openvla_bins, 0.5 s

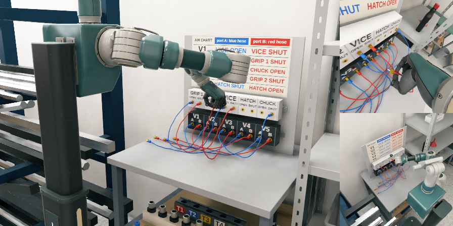R 198 -17 1415, -3 86 51, 93 21 -31, 1, tips 19 34 106, 19 56 108, 7 45 62, -10 43 56, -22 42 51. Base. Camera 562, 0 -97 -26

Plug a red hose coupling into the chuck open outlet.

215 144 101 126 172 144 0 128 128 128 128 128 128 128 128 128 128 128 128 128 128 128 128 128 128
